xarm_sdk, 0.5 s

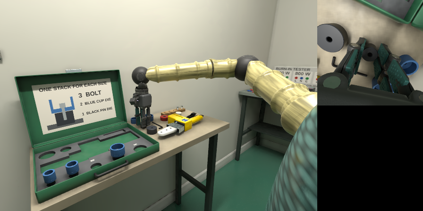R 744 -348 831, 0 1 -100, 99 -15 0, 29. Base. Camera 202 214 1142, 59 -76 -28, -79 -61 -2
arm.set_servo_cartesian([744.0, -348.1, 830.7, 179.9, -0.5, 81.3])
arm.set_gripper_position(218)
base.move(0.0, 0.0, 0.0)

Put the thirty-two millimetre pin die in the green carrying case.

arm.set_servo_cartesian([738.4, -330.9, 865.6, 179.8, -0.8, 80.8])
arm.set_gripper_position(0)
base.move(-0.1, 0.0, 0.0)
